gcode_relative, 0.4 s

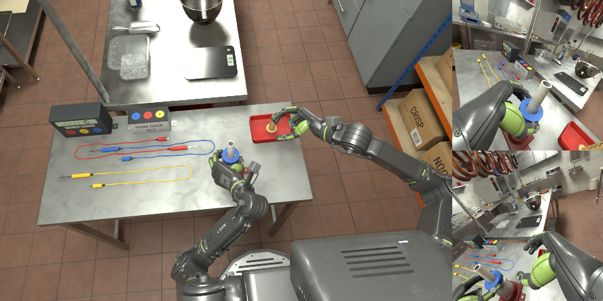R 497 -24 233, 1 83 -56, 100 -1 1, 47, tips 15 16 124, 24 77 125, 6 77 125, -10 40 66, -21 39 60. L 457 127 143, 76 -28 -59, -35 -94 -1, 49, tips 15 -14 125, 24 -78 125, 6 -79 125, -9 -40 60, -21 -40 54. Base. Camera 66 168 995, 44 -3 -90, -10 -99 -1

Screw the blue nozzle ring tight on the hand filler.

T1 G91 G1 X-0.1 Y1.9 Z0.1 A0.0 B0.0 C0.0 S47.0
T2 G91 G1 X1.7 Y2.2 Z-2.0 A-0.4 B0.0 C-36.6 S34.5
T2 M100 (ring) 0.1 -1.1 -2.4
T2 M100 (little) -0.6 0.2 -1.4
